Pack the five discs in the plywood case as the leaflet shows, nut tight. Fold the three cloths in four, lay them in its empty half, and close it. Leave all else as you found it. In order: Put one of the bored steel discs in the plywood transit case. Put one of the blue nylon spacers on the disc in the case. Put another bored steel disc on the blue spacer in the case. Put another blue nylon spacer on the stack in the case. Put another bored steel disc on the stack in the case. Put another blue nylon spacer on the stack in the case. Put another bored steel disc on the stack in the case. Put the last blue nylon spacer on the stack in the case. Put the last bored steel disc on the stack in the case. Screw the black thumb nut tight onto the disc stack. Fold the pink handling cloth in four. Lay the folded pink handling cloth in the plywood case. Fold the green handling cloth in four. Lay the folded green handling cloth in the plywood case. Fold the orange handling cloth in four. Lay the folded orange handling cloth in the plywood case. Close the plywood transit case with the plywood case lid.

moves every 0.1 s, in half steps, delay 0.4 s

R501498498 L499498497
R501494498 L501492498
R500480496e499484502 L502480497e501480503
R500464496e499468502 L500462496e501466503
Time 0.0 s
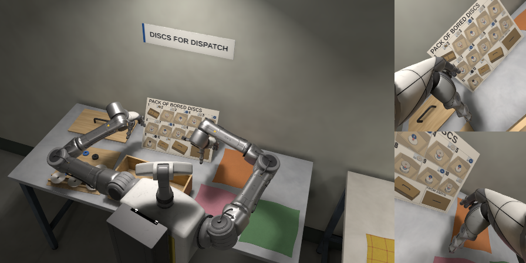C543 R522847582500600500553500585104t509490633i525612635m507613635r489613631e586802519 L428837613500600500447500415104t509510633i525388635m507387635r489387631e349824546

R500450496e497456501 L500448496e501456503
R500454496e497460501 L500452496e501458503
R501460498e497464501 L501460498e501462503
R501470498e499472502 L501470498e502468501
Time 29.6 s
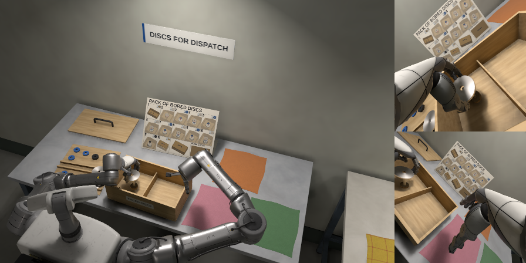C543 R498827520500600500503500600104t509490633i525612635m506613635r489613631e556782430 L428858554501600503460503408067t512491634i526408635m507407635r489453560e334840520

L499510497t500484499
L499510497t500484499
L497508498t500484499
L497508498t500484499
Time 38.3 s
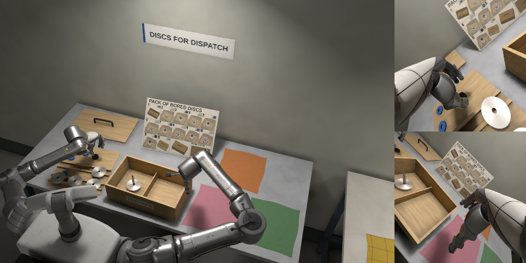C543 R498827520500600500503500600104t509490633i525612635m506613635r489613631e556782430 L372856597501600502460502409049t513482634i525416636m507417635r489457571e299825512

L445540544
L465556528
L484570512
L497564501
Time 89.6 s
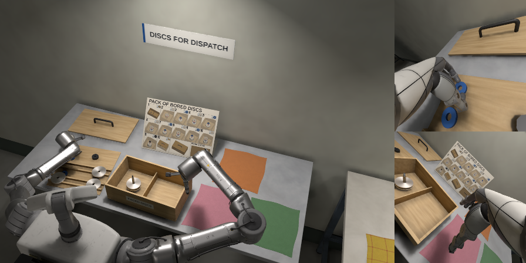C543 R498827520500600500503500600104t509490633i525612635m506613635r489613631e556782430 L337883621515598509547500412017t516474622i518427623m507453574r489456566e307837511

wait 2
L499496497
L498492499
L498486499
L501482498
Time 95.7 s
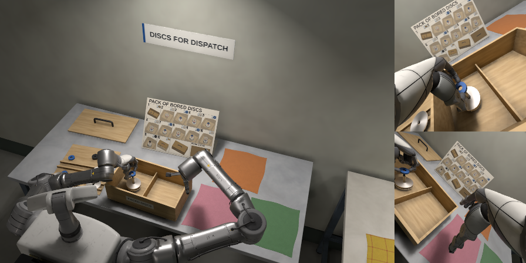C543 R498827520500600500503500600104t509490633i525612635m506613635r489613631e556782430 L429857554516598493460500408018t516473622i517427624m507452570r489454562e329840519

L498510499
L498510499t500496499
L498510499t500496499
L499510497t500496499
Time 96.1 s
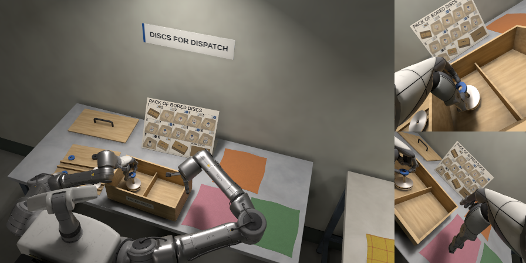C543 R498827520500600500503500600104t509490633i525612635m506613635r489613631e556782430 L429859554516598493460500408018t516473622i517427624m507452570r489454562e328841518

L499510497t500496499
L498508499t500496499
L497508501t500496500
L497508498t500496500
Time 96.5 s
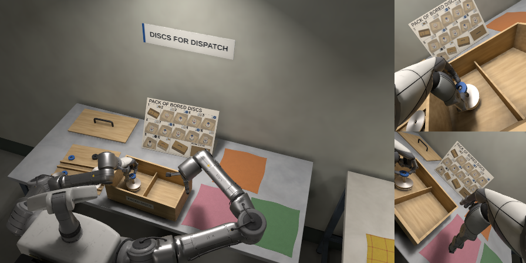C543 R498827520500600500503500600104t509490633i525612635m506613635r489613631e556782430 L429861554516598493460500408018t516474622i517427624m507452570r489454562e328842517

L497510498t500496499
L499510497t500494499i501505499
L499510497t500494499
L498508499t500494499
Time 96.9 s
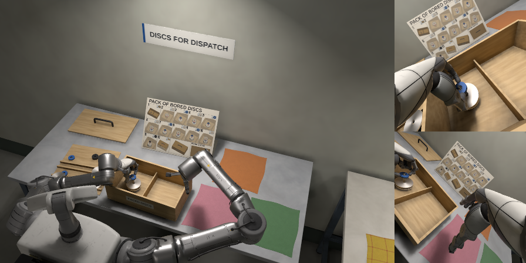C543 R498827520500600500503500600104t509490633i525612635m506613635r489613631e556782430 L429864554516598493460500408018t516474622i518427623m507452570r489454562e328843516

L498508499t500495498
L498510499t500495498
L498510499t500495499
L498510499t500495499
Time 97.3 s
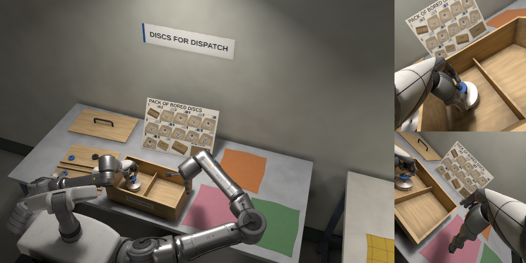C543 R498827520500600500503500600104t509490633i525612635m506613635r489613631e556782430 L429866554516598493460500408017t516473622i518427624m507452570r489454562e327844515

L499510497t500495499
L499510497t500495499
L498508499t500495499
L498508499t500495499
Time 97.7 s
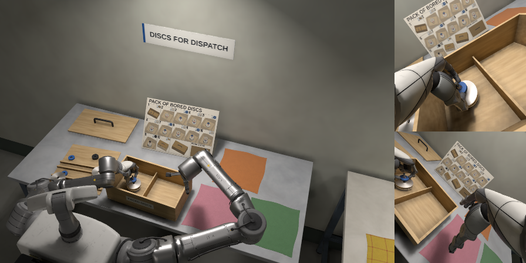C543 R498827520500600500503500600104t509490633i525612635m506613635r489613631e556782430 L429868554516598493460500408017t516473622i518427624m507452570r489454562e327845515

L498508499t500495499
L498510499t500495499
L498510499t500495499
L498508496t500495499
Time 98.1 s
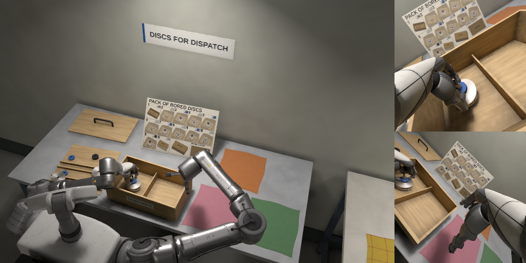C543 R498827520500600500503500600104t509490633i525612635m506613635r489613631e556782430 L429871554516598493460500408017t516473622i518427624m507452570r489454562e327847514

L499504497t500495499
L498502499t500495499
Lt500495499
Lt500495499
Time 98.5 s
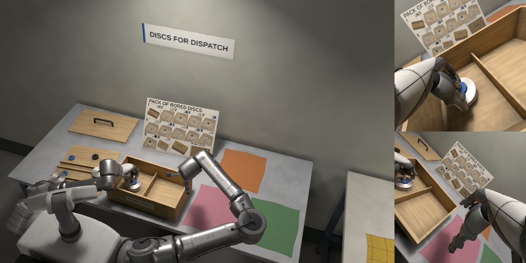C543 R498827520500600500503500600104t509490633i525612635m506613635r489613631e556782430 L429873554516598493460500408017t516473622i518427624m507452570r489454562e327848513

Lt500495499
Lt500495499
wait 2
Lt500498500i500503499
Lt500501500i500501500
Li500499500
hold
Lt500501500i500498500
Li500498500
Lt499505500i499494500m500500501
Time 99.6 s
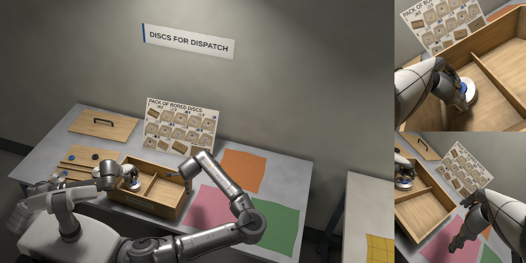C543 R498827520500600500503500600104t509490633i525612635m506613635r489613631e556782430 L429873554516598493460500408019t516475622i518427624m507452570r489454562e327848513

Lt499506501i499490500m500501505r500502504
Lt499504500i498490500m500501507r500501506
Lt500502500m500500506r500501506
Lt500502500m500500505r500501505
hold
Lm500500502
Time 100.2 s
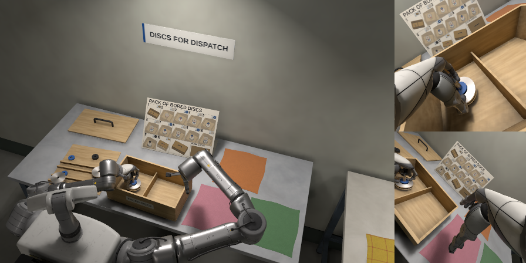C543 R498827520500600500503500600104t509490633i525612635m506613635r489613631e556782430 L429873554516598493460500408028t515480622i517419624m507453573r489455564e327848513

Lt500501500i500501500m500500501r500500501
hold
Lt500499500i500503500
L499490497t500495500i501507499m500500498r500500498
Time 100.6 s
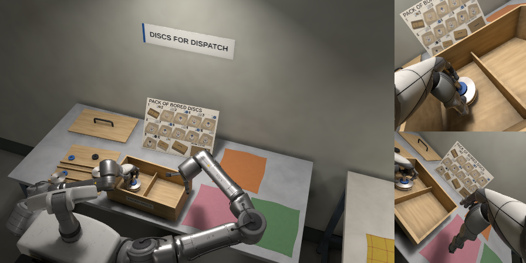C543 R498827520500600500503500600104t509490633i525612635m506613635r489613631e556782430 L429873554516598493460500408031t514481622i516415623m507453580r489457571e327848513

L499478497i501507499m500500496r500500497
L498458499t500496499r500500497
L498438499t500502500i500497501m500500502r500500502
L498424499i499496501m500500504e510460531
L498420499
L498430499
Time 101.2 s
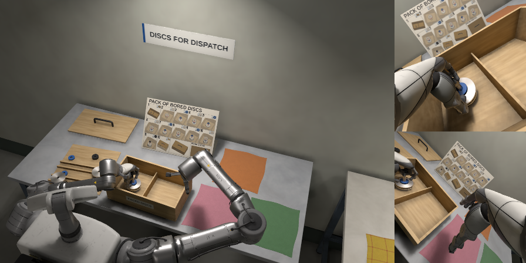C543 R498827520500600500503500600104t509490633i525612635m506613635r489613631e556782430 L429870554516598493460500408024t515477622i517422622m507453577r489456569e327846514

L499448497t500501500
L498468499
hold
L498496499
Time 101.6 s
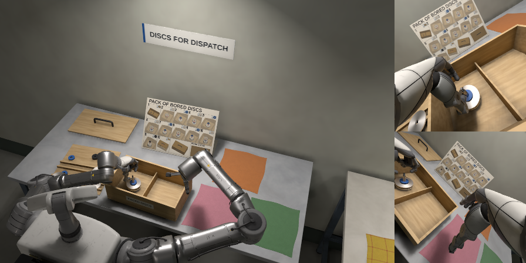C543 R498827520500600500503500600104t509490633i525612635m506613635r489613631e556782430 L429855554516598493460500408027t515480622i516419623m507453580r489457571e329839520

hold
hold
Lt500501501i500498502
Lt499505506i501492507m500499510
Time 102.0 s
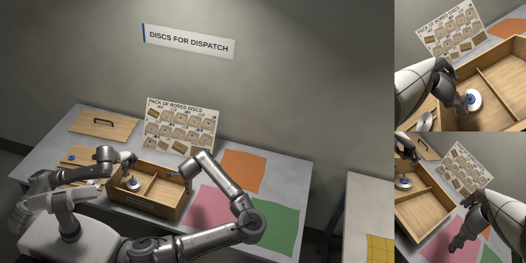C543 R498827520500600500503500600104t509490633i525612635m506613635r489613631e556782430 L429850554516598493460500408028t515480622i516419623m507453580r489456571e330837521

Lt496515511i504481511m499486535
Lt495524510i508473508m499455551
Lt496522504i505479503m501440540
Lt498513500i505491500m501458517
Lm501482501
Lt500502499m500490499
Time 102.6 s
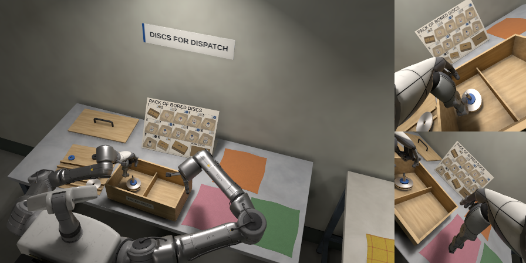C543 R498827520500600500503500600104t509490633i525612635m506613635r489613631e556782430 L429850554516598493460500408050t512491632i519402634m505447607r489456571e330837521

Lt500501500i501500500m500492500
hold
Lt500501500
L491496499t501494501i500505501m500505500
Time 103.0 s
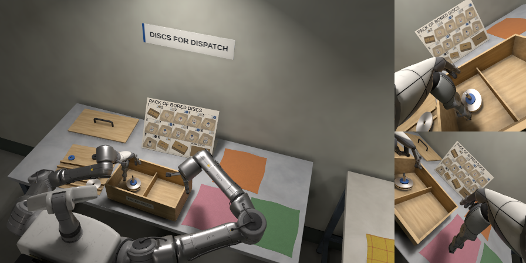C543 R498827520500600500503500600104t509490633i525612635m506613635r489613631e556782430 L429850554516598493460500408101t509509633i525388635m507395635r489456571e330837521

L477496503501500503500t501493501i500507501
L457496507504500505500m500505500
L436494512507500508500t501497499i500503499m500505500
L422492515507500508500t500499500i500501500m500501500
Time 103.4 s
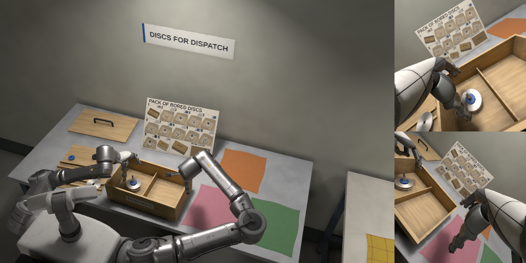C543 R498827520500600500503500600104t509490633i525612635m506613635r489613631e556782430 L428850554516598493460500408103t509508633i526389635m506389635r489456571e329837521

L414492517506500510500t500496500i500501500m500503500r500500499
L411492518507500511500t500499500i500501500r500500501e427468483
L412492516507500511500t500497500r500500501e429468480
L412496516506498510500t500493500i500503500m500504500r500500498
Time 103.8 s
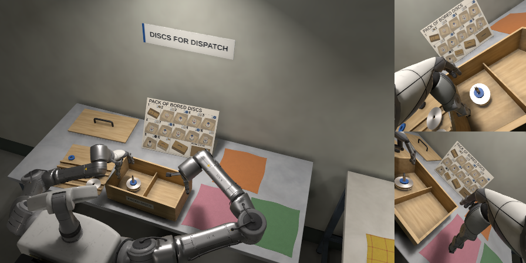C543 R498827520500600500503500600104t509490633i525612635m506613635r489613631e556782430 L416849557511599497460502408090t510502634i526396635m506395635r489456571e319834519

L412502512505498507500t500501500i500501500m500501500r500500499
L411504511504496505500
L410510508501494503500i500499500r500500501
L411514507499492502500r500500501
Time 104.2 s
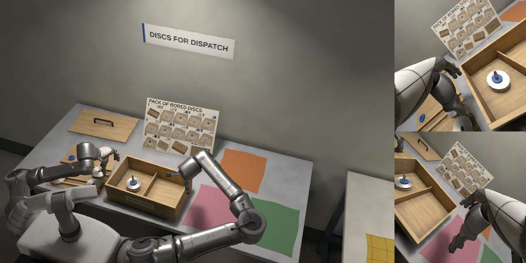C543 R498827520500600500503500600104t509490633i525612635m506613635r489613631e556782430 L397848560503600502460503408084t511498634i526398636m506398635r489456571e304828514

L412516505500492500500
L412518505500492500500
L409518506500490500500
L409518506502490501500
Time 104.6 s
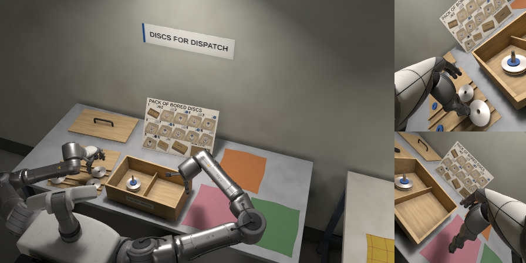C543 R498827520500600500503500600104t509490633i525612635m506613635r489613631e556782430 L378850562501600503464503407086t510500634i526398636m506398635r489457571e289824504

L410516504502492501500
L412516505499492502500e454464448
L412516505499492502500e459460451
L412518505500492500500
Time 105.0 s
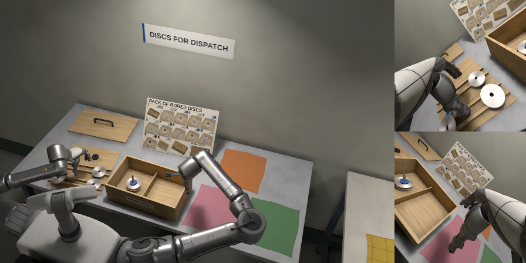C543 R498827520500600500503500600104t509490633i525612635m506613635r489613631e556782430 L359854564501600503470504405086t510501634i526397636m506398635r489457571e276819491

L413518503502492501500
L422526504502492501500
L441540503500494500500
L461556500499496502500
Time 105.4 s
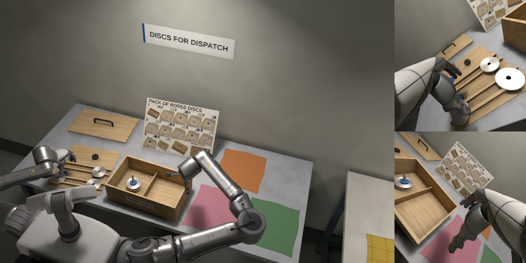C543 R498827520500600500503500600104t509490633i525612635m506613635r489613631e556782430 L340858565501600503475503403086t510501634i526397636m506398635r489457571e266811479

L482568499
L495566497
L499550497
L499530497
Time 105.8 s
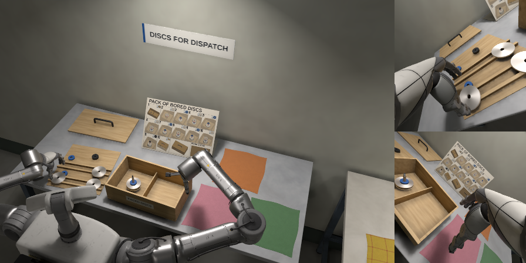C543 R498827520500600500503500600104t509490633i525612635m506613635r489613631e556782430 L327866566501600503479503402087t510501634i526397636m506398635r489457571e263810472

hold
hold
L501498498
hold
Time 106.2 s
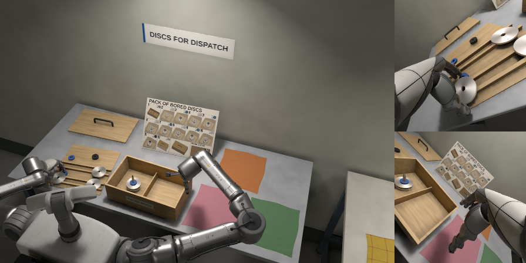C543 R498827520500600500503500600104t509490633i525612635m506613635r489613631e556782430 L326878566500600503479503402087t510501634i526397636m506398635r489457571e265819470

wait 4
L502498497
hold
hold
hold
L502498497501498498500t500497500i500503500m500504500
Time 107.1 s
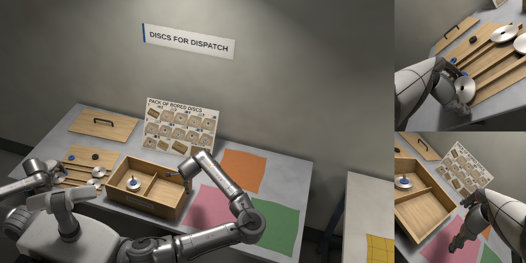C543 R498827520500600500503500600104t509490633i525612635m506613635r489613631e556782430 L326878566500600503479503402087t510501634i526397636m506398635r489457571e265819470

Lt501494500i500506500m500507500
Lt501491500i500509500m500510500
L501498498t502490500i500510500m500510500
Lt501496500i500504500m500505500
Lt500499500i500499500m501500500
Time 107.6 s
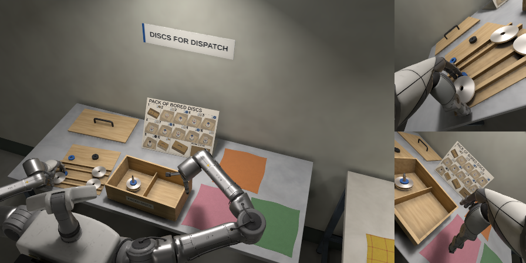C543 R498827520500600500503500600104t509490633i525612635m506613635r489613631e556782430 L327878565501600503480504402080t511498634i525401636m506402635r489457571e265820470

Lt500494500i500501500m500502500r500500499
Lt501488500i500505500m500505499r500500497
Lt501484500i499507500m500508499
Lt501486500r500500497
Lt501485499i499508500m500509499r500500497
Lt501485499r500500497
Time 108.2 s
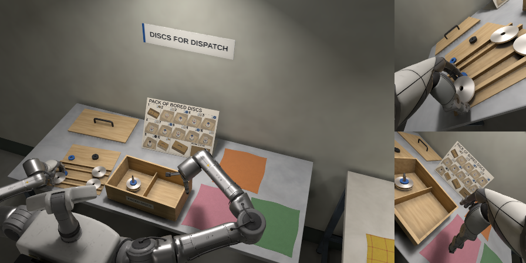C543 R498827520500600500503500600104t509490633i525612635m506613635r489613631e556782430 L327878565501600503480504402070t511493634i526407636m507407635r489457571e265820470

Lt501485499r500500497
Lt501485499r500499497
Lt501485499r500499497
Lt501485499r500499497
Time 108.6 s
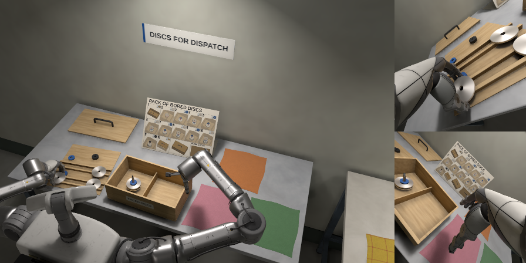C543 R498827520500600500503500600104t509490633i525612635m506613635r489613631e556782430 L327878565501600503480503402068t512492634i526408636m506408635r489456566e265820470

Lt500485499r500499498
Lt500485499
Lt500485499r500498499
L501496498t500485499
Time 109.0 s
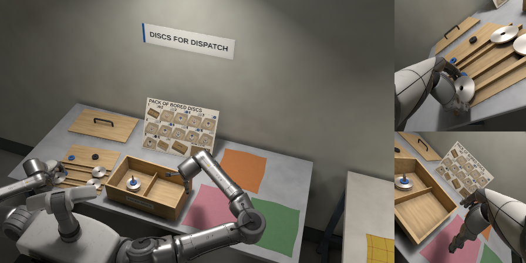C543 R498827520500600500503500600104t509490633i525612635m506613635r489613631e556782430 L327878565501600503480503402068t512492634i526408636m506408635r489455563e265820470

L501492498t500485499
L499488497t500485499
L499486497t500485499m500508499
L501486498t500485499
L501484498t500484499
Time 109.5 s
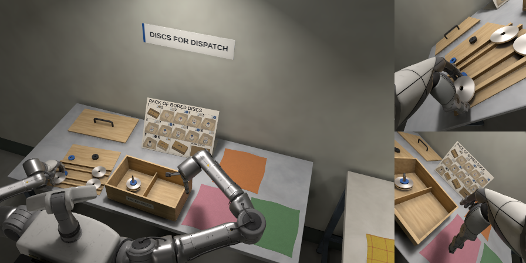C543 R498827520500600500503500600104t509490633i525612635m506613635r489613631e556782430 L327878565501600503480503402068t512492634i526408636m506408635r489453560e265820470

L501480498t500484499
L502476497t500485499
L502470497t500485499
L502466497t500485499
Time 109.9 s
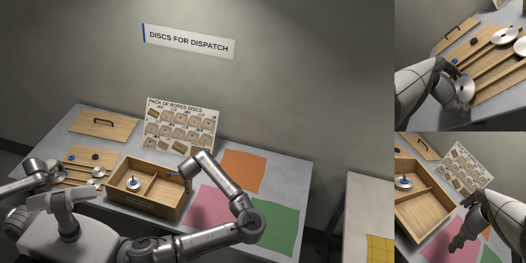C543 R498827520500600500503500600104t509490633i525612635m506613635r489613631e556782430 L327876566501600503480504402068t512492634i526408636m506408635r489453560e265818470

L514456496500502500500t500484499
L532450493500504500500t500484499
L553454489500506500500t500485499
L570460487500510500500t500485499
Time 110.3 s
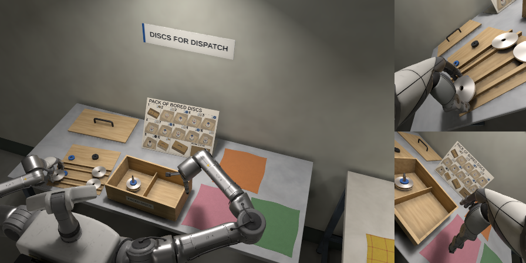C543 R498827520500600500503500600104t509490633i525612635m506613635r489613631e556782430 L327870565501600503480504402068t512492634i526408636m506408635r489453560e264815470

L577464486500510500500t500485499
L578466485500510500500t500485499
L578466485500510500500t500485499
L577464486500512500500t500484499
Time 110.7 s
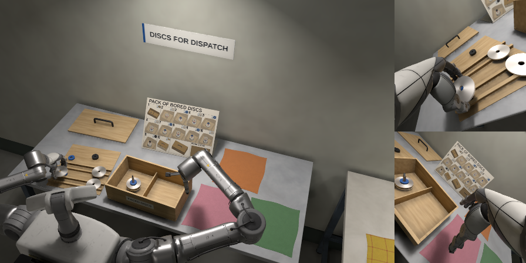C543 R498827520500600500503500600104t509490633i525612635m506613635r489613631e556782430 L337862564501600503476504403068t512492634i526408636m506408635r489453560e265812476

L577466486500512500500t500484499
L577468486500510500500t500485499
L580468486501510498500t500485499
L580470486501510498500t500485499
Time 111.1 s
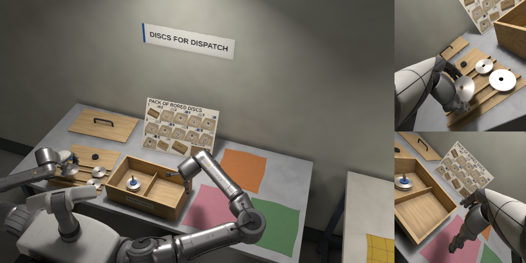C543 R498827520500600500503500600104t509490633i525612635m506613635r489613631e556782430 L354855562501600503468504405068t512492634i526408636m506408635r489453560e271815486

L580476486t500485499
L581482487500504500500t500485499
L583490488t500485499
L582494489t500485499
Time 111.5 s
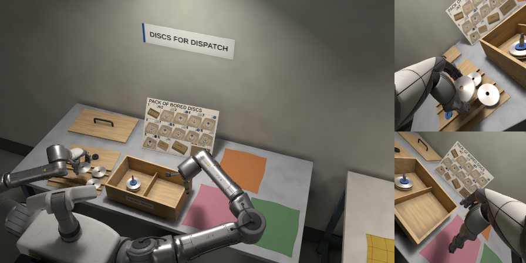C543 R498827520500600500503500600104t509490633i525612635m506613635r489613631e556782430 L370849559501600504462504408068t512492634i526408636m506408635r489453560e280820497

L583496488t500485499
L583496488t500485499
L582496489t500485499
L582496489t500485499e581512540
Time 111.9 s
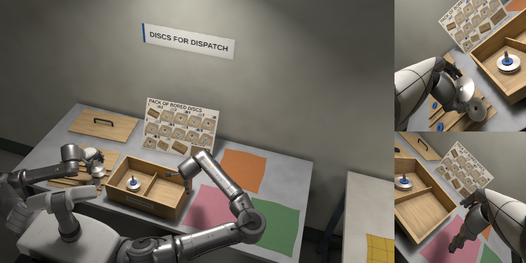C543 R498827520500600500503500600104t509490633i525612635m506613635r489613631e556782430 L388847558501600504460504408068t512492634i526408636m506408635r489453560e295825509

L582496489t500485499e581508535
L582496489t500485499e584510530
L582496489t500485499e585510525
L579500487t500485499e580508521
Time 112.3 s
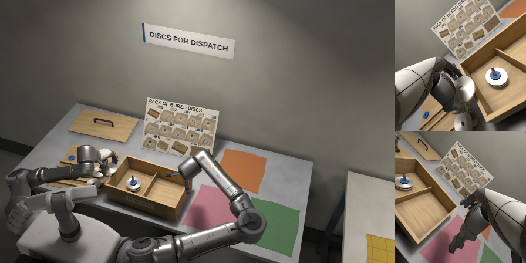C543 R498827520500600500503500600104t509490633i525612635m506613635r489613631e556782430 L406847556501600503460504408068t512492634i526408636m506408635r489453560e312830518

L562514489t500485499e559512511
L541528493t500485499
L518534497t500485499
L503530499t500485499
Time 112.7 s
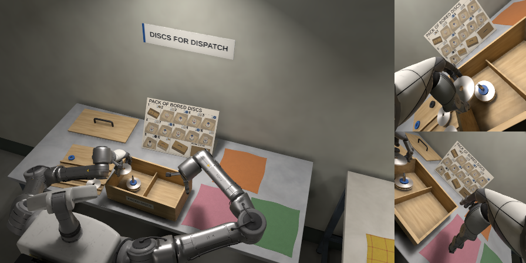C543 R498827520500600500503500600104t509490633i525612635m506613635r489613631e556782430 L423847554501600503460503408068t512492634i526408636m506408635r489453560e330831524

L497518498t500485499
Lt500485499
Lt499485499
Lt499485499
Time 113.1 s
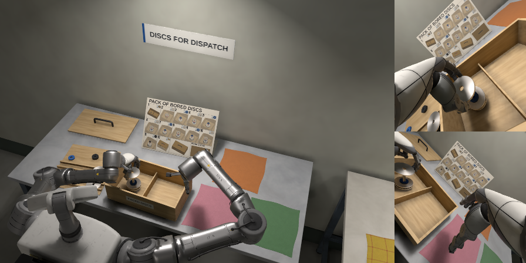C543 R498827520500600500503500600104t509490633i525612635m506613635r489613631e556782430 L429854554501600504460504408068t512492634i526408636m506408635r489453560e335835523

Lt499485499
Lt499485499
Lt499485499
Lt499485499
L497498498t499485499
L496498500t499485499
Lt499485499
Lt499485499
